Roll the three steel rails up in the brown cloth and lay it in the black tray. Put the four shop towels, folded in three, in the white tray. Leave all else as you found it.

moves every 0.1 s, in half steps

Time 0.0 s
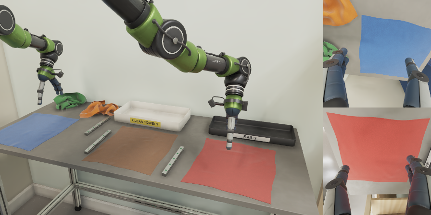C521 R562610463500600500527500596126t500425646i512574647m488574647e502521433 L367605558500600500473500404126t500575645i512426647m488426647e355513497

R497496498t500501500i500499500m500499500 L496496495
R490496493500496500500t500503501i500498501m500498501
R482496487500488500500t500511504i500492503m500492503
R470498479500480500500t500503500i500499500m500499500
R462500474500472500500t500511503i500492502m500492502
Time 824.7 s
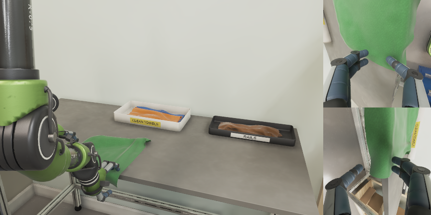C521 R458645447528556578519417553066t500458645i512541647m488541647e446548344 L413632477525582551465557426040t500529646i512472647m488472646e340552410

R501508506
R503508509i500499500
R504508512m500498500
R504508512i500497500m500497500
R504506512i500496500m500496500
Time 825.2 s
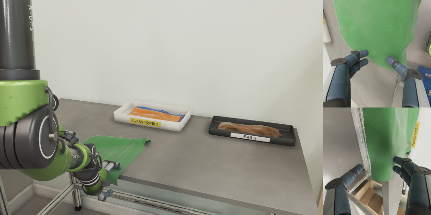C521 R458646449528555578518417552069t500458645i512544647m488544646e445548346 L413632477526582551465557426040t500529646i512472647m488472646e340552410

R505504513i500495500m500495500
R505504513i500494500
R505504513i500493500m500493501
R504504512i500493500
R504504512i500492500m500493501
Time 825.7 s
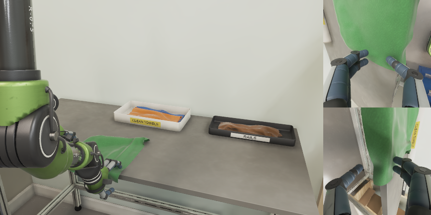C521 R459646451528555579518416552068t500458645i512544646m488544647e445549348 L413632477526582551465557426040t500529646i512472647m488472646e340552410

R504506512m500492500
R505506513i500492500
R505506513i500492500m500492500
R504506512m500492500
Ri500491500m500491500
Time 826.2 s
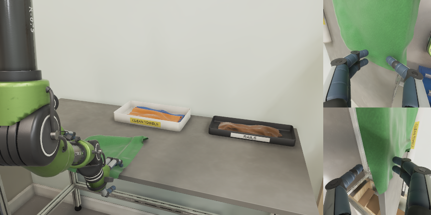C521 R460646454528555579518416552067t500458645i512542646m488543647e445549350 L413632477526582551465557426040t500529646i512472647m488472646e340552410

Rm500491499
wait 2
R501508498
Lt500505500
Ri500491500
Rm500492500 L500500500i500499500m500499500
L500496500t500506501
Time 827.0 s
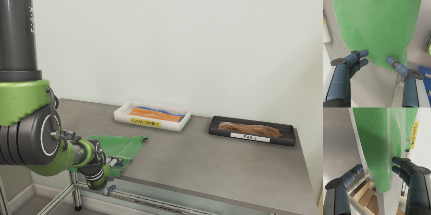C521 R460645455528555579518416551066t500458645i512541647m488541646e445550350 L413632477526582551465557426040t500529645i512472647m488472646e340552410

Rm500492500 L498494499
L497490498
L497486498t500505501i500498500m500498500
L496484495503498499500t500503500
L497484491506498499500t500499500i500497500m500497500
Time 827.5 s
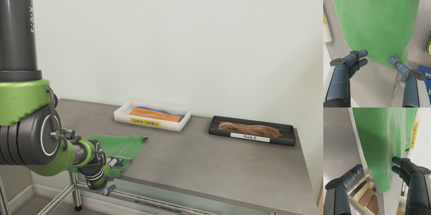C521 R460645455528555579518416551066t500458645i512541647m488541646e444550350 L412630477525582552465558426048t500536646i512470647m488470647e339552409

L494488484509496497500
L491488474512496496500t500499499i500497500m500497500
L487490466513494495500
L485490463516494494500i500498500m500498500
L482492459516494494500t500502500i500497500m500497500
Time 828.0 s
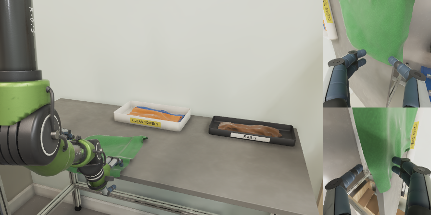C521 R460645455528555579518416551066t500458645i512541647m488541646e444550350 L410627472525577559469564430050t500534645i512467647m488467646e333552405

L482494459517494493500i500498500m500498500
Rm500492501 L483498461517496493500t500503500i500497500m500497500
Ri500491500 L483502464516496491500t500502500i500498500m500498500
L484508467515496493500t500503500i500496500m500496500
L487512469515496493500t500502500i500498500m500498500
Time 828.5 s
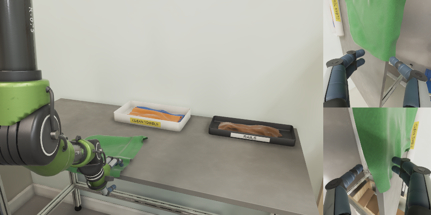C521 R460645455528555579518416551066t500458645i512541647m488541647e445550350 L407627465526570567474572436056t500537645i512464647m488464646e323550402

L489516473513496495500t500504500i500496500m500496500
Ri500491499 L492520480513496495500t500502500i500498500m500498500
Rm500491499 L493522485513496495500t500502500i500497500m500497500
L496524492513498495500t500502500
L499524497511498495500
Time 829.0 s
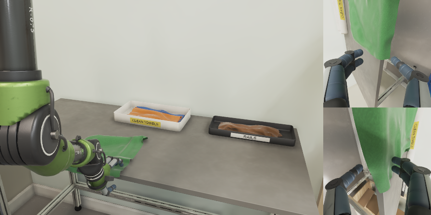C521 R460645455528554579518416551065t500458645i512541646m488541647e444550350 L405630461527561574479579443064t500541645i512460647m488460646e319549404

L500526500509498497500
Ri500491500 L502528504507498497500
L502528504507500497500
L502522504
L501514503504500498500
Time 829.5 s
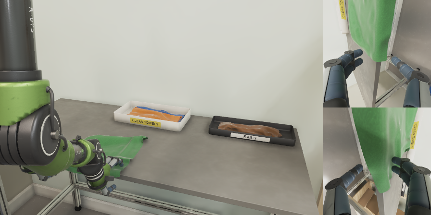C521 R460645455528555579518416551065t500458645i512541646m488541647e445550350 L406635461528556578481583447065t500542645i512460647m488460646e321550405

hold
Rm500492499
hold
Ri500492500
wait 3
L502502501
hold
hold
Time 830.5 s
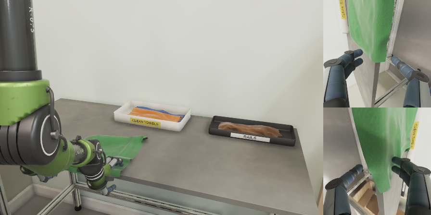C521 R460645455528555579518416551066t500458645i512541646m488541646e444550350 L406636462528556578481583448065t500542645i512460647m488460646e321550405

L502500501
Rm500492500
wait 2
R501508496 L502506501502500501500t500499500i500501500m500501500
R501506496497502501500 L503514499503500499500
R501504496 L504520501506500499500t500495500i500504500m500504500
R501502496i500491500 L504522501t500497500i500503500m500503500
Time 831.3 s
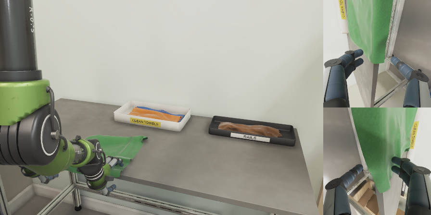C521 R460645455529554579518416551065t500458645i512540647m488540647e445550350 L406638462528554579482584449061t500539645i512462647m488462646e322550406

R500502493 L504520501506500499500t500495500i500504500m500504500
R501502491500500500500 L503518499506500499500t500499500i500502500m500502500
R501502491i500493500 L503516499507500497500t500495500i500504500m500503500
R501500491 L503514502t500499500i500501500m500501500
R500500493i500494500 L502512504505500496500t500496500i500503500m500503500
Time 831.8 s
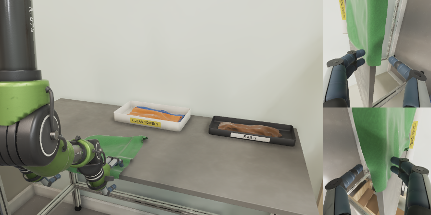C521 R460645454529554579518416551063t500458645i512538647m488538647e444549349 L407642462528551581483586452053t500535645i512465647m488465646e324551407

R500500493500500500500t500501500i500494499m500494499 L502510504505500496500t500501500i500501500m500501500
R500500493503500499500 L503506507t500501500
R500500490504500498500i500496500m500496500 L503504507506500499500t500501500
R498500489507500497500t500502500i500498500m500498500 L503502509506500499500
R498500489507500497500t500503500i500499500m500499500 L504502512506500499500t500499500i500501500m500501500
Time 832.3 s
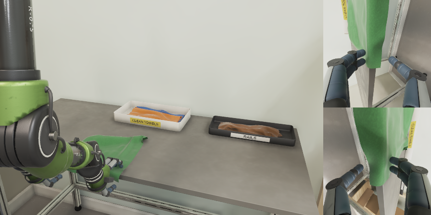C521 R460644453529552580517414549059t500460645i512536647m488536647e445549348 L408643464529547583484588455052t500535645i512466647m488466647e326551407

R499498487507500497500t500504500i500496500m500497500 L504502515506500499500
R499498487508500498500i500499500m500499500 L505502518504500498500
R499498487509500497500t500503500i500497500m500497500 L506500519504500498500
R498498489509500497500i500499500m500499500 L506500516504500498500
R497498491509500497500t500504500i500497500m500497500 L504500512506500499500t500496500i500503500m500503500
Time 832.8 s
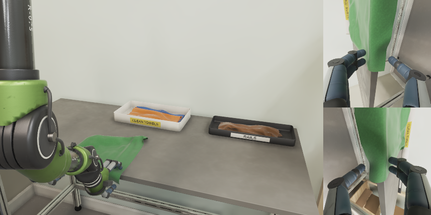C521 R460644451530547583516412544053t500464646i512534647m488534647e445548345 L409643467530545584485589458051t500534645i512467647m488466647e328551407

R497498491508500496500t500503500i500498500m500498500 L502500508506500499500t500497500
R497496493507500497500t500505499i500496499m500496499 L501500506t500496499i500504499m500504499
R499496494t500503500i500498500m500497500 Lt500498500i500503500m500503500
R498494496t500504500i500496500m500497500 L498498499501500498500t500496500i500503500m500503500
R498494496i500498500 L498496496t500498500
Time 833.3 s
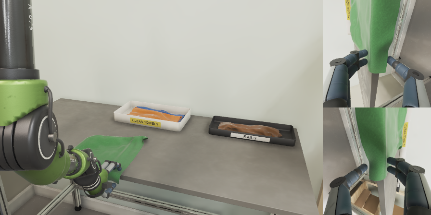C521 R460643450531543585515410541043t500470645i512529647m488530646e446548344 L409643468530543585485590460041t500529645i512471647m488471646e329551407

R498494496t500504499i500497499m500497499 L498494496t500497500i500502500m500502500
Rt500502500i500498500m500497500 L498494496t500493499i500506499m500506499
R498496496t500503500i500498500m500498500 L498494496t500499500i500501500m500501500
R498494496t500507498i500494499m500495499 L497494493t500496499i500504499m500504499
R497494493t500513496i500489498m500490498 L497494493t500491498i500508499m500508499
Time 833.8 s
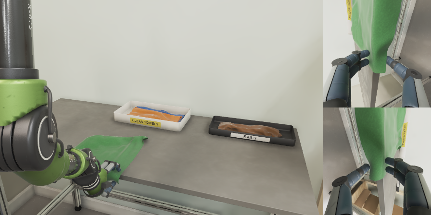C521 R459642449531543585515410541031t500476644i512525646m488525646e446547343 L409642467530543585486590460032t500524644i512476646m488475646e328551407

R497494493t500514496i500488498m500489498 L498494492t500486495i500512497m500511497
R497496491t500511497i500490498m500490498 L498494492t500488497i500510498m500510498
R498498489t500507499i500491498m500491499 L498494492t500491497i500509498m500508498
R498500489t500505499i500491498m500491498 L496496492t500495499m500507499
R498500489t500504500i500491498 L497496493t500496500i500507499m500506499
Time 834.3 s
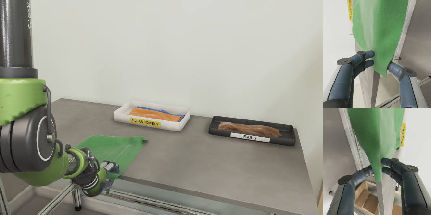C521 R459641448531543585515410540009t500491640i512517645m488517645e446547341 L408640466530542585486591460005t500509640i512487644m488486644e326551407

R498500489t500503500i500491498m500491498 L496498495t500497500i500506499m500506499
R500500490t500503500 L496498495t500497500i500506499
R498500492t500503500i500491498m500491498 L496498495t500497500i500506499m500505499
R498500492i500491498m500491498 L496498495m500506499
Rt500503499i500491498m500491498 L496496495t500496499i500507498
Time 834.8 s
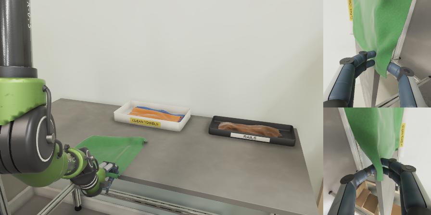C521 R459640447531543585515410540002t500494641i512513645m488513645e447546340 L408640465530542585486591460000t500507641i512490645m488489644e325551407

R498502492t500504498i500491497m500491497 L496496495t500495499i500507498m500507499
R498502492t500505499i500490497m500492498 Lt500495498i500507498m500508498
R500500493t500504499m500493498 L498498496t500495498i500507498
R499498497t500504499 L498498496t500494498m500509497
R499496497t500505498i500494498m500494498 L498498496i500506498
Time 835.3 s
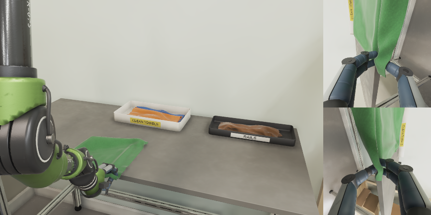C521 R459640446531543585515410541000t500496641i512507644m488508644e447546339 L408639464530542585486591460000t500505641i512493644m488492644e324551407

R498496496m500494498 L498498496t500494498i500506498m500508497
Ri500494498 L498496496i500507498
Rm500494498 Lt500494497
Rt500506498i500494498 L499498497t500493497i500507497m500507497
Rm500494498
Li500507497
Ri500493497m500493497
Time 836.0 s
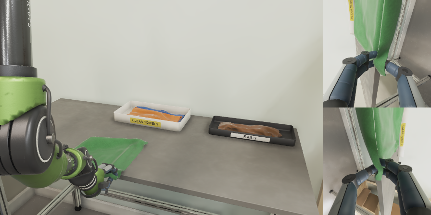C521 R458640445531543585515410541000t500496642i512507645m488508645e447546338 L408639464530543585486590460000t500505642i512493645m488493644e324550407

R499498497
Rt500507497 L499498497
hold
hold
hold
Rm500492497
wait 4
L498500499
hold
hold
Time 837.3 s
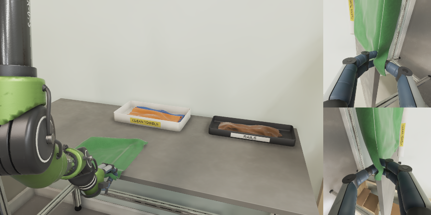C521 R458640445531543585515410541000t500496642i512507645m488508645e447545338 L407638463530543585486591460000t500505642i512493645m488493644e323550407

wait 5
R498492499 L498490499
R498482499 L498482499
R500474500 L500474500
R500470500 L500472500500502500500
R500466500 L499468502
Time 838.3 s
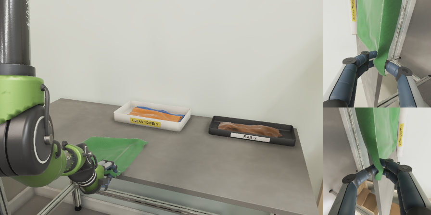C521 R458636445531543585515410541000t500496642i512507645m488508645e447545336 L407635463530543585485590460000t500505642i512493645m488493644e322550407

R499464502501500498500 L501466503
R501462503 L502462504
R499460504503500499500 L501460506
R501456506 L501458506
R501454506 L500456507
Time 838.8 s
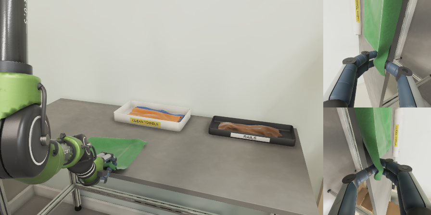C521 R458628446531543585515410540000t500496642i512507645m488508645e448543333 L408628464531543585485590460000t500505642i512493645m488493644e318549406

R500450510 L502452511
R501448513 L503448514503500499500
R501446516 L502446518
R502446518 L502446518
R502444521 L502444521
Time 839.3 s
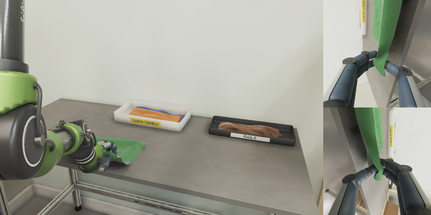C521 R459618449531543585515409540000t500496642i512507645m488508645e447542330 L408618467531542585485591461000t500505642i512493645m488493644e316548404

R503442524 L501442523
R505440525 L503440524
R505440525 L502440526
R505440525 L502440526
R502440526 L502440526
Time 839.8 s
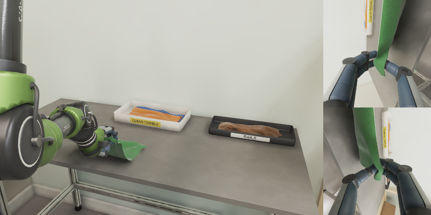C521 R459607453531543585515410540000t500496642i512507645m488508645e446542330 L409606472531542585485591461000t500505642i512493645m488493644e315548402

R502440526501502498500 L502440526
R502440526 L502440526
R502438528 L502440528
R502438528 L502440528
R501438530 L501438530
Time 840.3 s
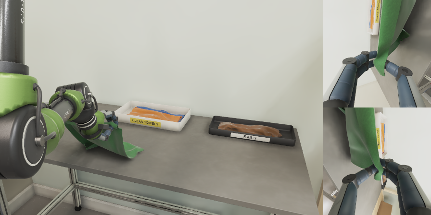C521 R460596459532542585515409539000t500496642i512507645m488508645e446543333 L409595477531542585485591461000t500505642i512493645m488493644e317548400

R501438530 L501440530503500499500
R500438532 L500438532
R500438532 L502440533
R500438532503500499500 L500438532
R500440532 L500440532
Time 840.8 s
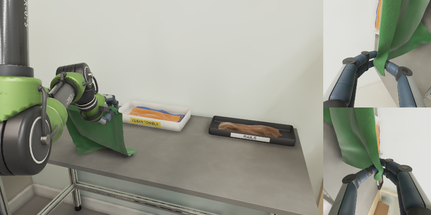C521 R460584465532542585514409539000t500496642i512507645m488508645e446545337 L409583484531541586486591462000t500505642i512493645m488493644e320549399

R500440532 L500440532
R500440532 L500442532
R500440532 L500442532
R500442532 L498442530
R498442530 L498442530
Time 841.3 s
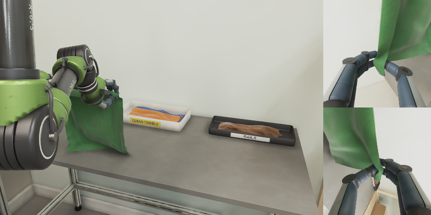C521 R460573471532541586514409538000t500496642i512507645m488508645e446548344 L409572490531541586486591462000t500505642i512493645m488493644e325550400

R499444529 L499444529
R499444529 L498444528
R498446528 L498446528
R498446528 L498446528
R496448527 L499448526
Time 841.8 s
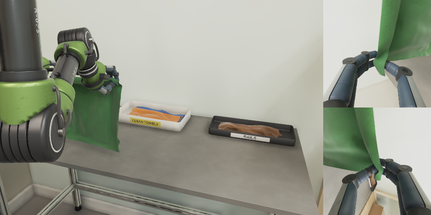C521 R460562477532541585514409538000t500496642i512507645m488508645e446550353 L409562495531541586486591462000t500505642i512493645m488493644e331551402

R497448525 L497450525
R497450525 L497452525
R498452523 L497454525
R498454523 L497454522
R498456523 L497454522
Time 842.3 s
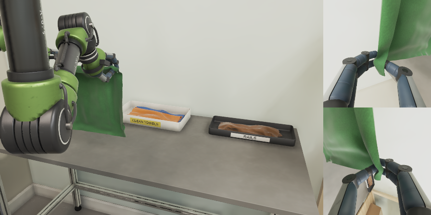C521 R460553482532541585514409538000t500496642i512507645m488508645e446552362 L409553500531541586486591462000t500505642i512493645m488493644e336552406

R497458522 L496456519
R496458519 L498460520
R496460519 L497462518
R497462518 L497464518
R497466518 L497466515
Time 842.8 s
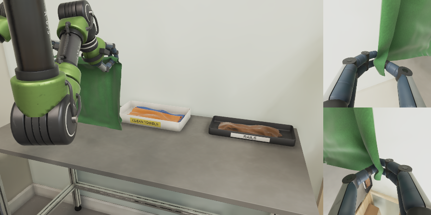C521 R459546486532541586514409538000t500496642i512507645m488508645e445552371 L408546505531541586486591462000t500505642i512493645m488493644e341552411

R498476510 L498476510
hold
hold
L498496499
hold
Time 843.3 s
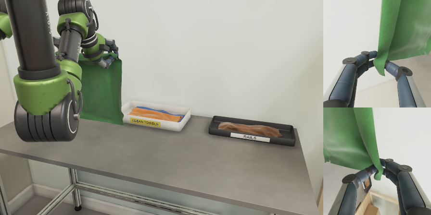C521 R459544487532541585514409539000t500496642i512507645m488508645e445552375 L408543506531541586486591462000t500505642i512493645m488493644e343552413

hold
hold
hold
hold
hold
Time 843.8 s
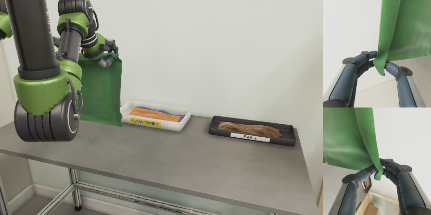C521 R459544487532541585514409538000t500496642i512507645m488508645e445552375 L408543506531541586486591462000t500505642i512493645m488493644e343552413

hold
hold
hold
hold
hold
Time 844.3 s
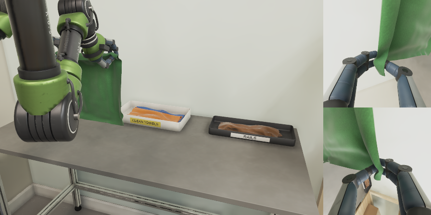C521 R459544487532541585514409538000t500496642i512507645m488508645e445552375 L408543506531541586486591462000t500505642i512493645m488493644e343552413

hold
hold
hold
hold
hold
